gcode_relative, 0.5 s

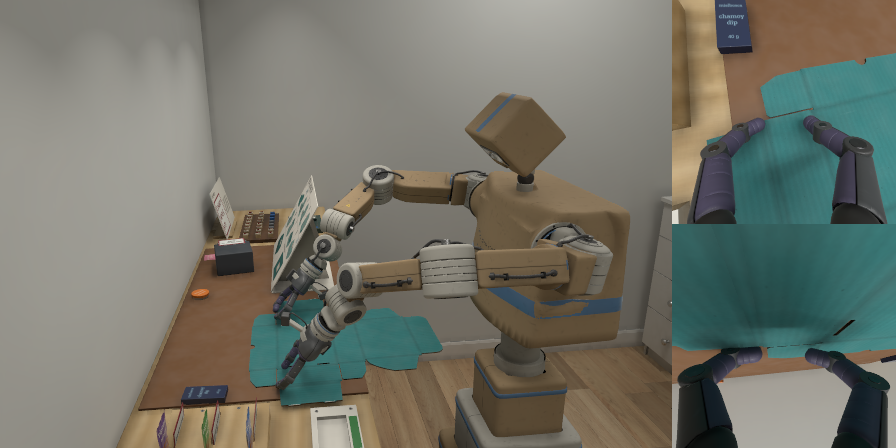R 633 -156 12, 66 17 -73, -9 99 14, 44, tips 0 -31 130, 0 30 131. L 605 149 26, 57 -23 -79, -19 -97 14, 44, tips 0 31 146, 0 -30 146. Base. Camera 560 1185 693, -7 -95 -30, -100 8 -3

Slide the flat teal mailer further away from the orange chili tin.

T1 G91 G1 X-60.3 Y1.1 Z0.1 A0.9 B5.5 C1.7 S45.4
T2 G91 G1 X-47.8 Y0.1 Z0.2 A-0.5 B2.8 C2.1 S44.9
